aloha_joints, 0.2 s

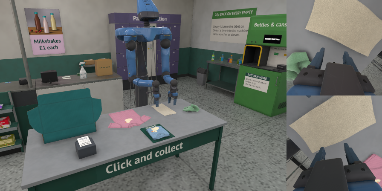R joints -23 -3 100 3 -96 -49, 390 -73 66, 0 5 -100, 95 -30 -2, 64. L joints -17 3 93 4 -95 -58, 439 89 66, 0 -7 -100, -97 -25 2, 62. Torso joints 806. Base. Camera 1973 -1012 830, -84 42 -34, 45 89 -1
[-0.302, 0.053, 1.631, 0.063, -1.666, -1.007, 0.66, -0.400, -0.054, 1.750, 0.046, -1.679, -0.858, 0.68, 0.806, 0.000, 0.000, 0.000]

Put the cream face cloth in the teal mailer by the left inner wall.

[-0.348, 0.038, 1.639, 0.049, -1.661, -1.102, 0.66, -0.397, -0.022, 1.705, 0.037, -1.668, -0.993, 0.68, 0.806, 0.000, 0.000, 0.000]
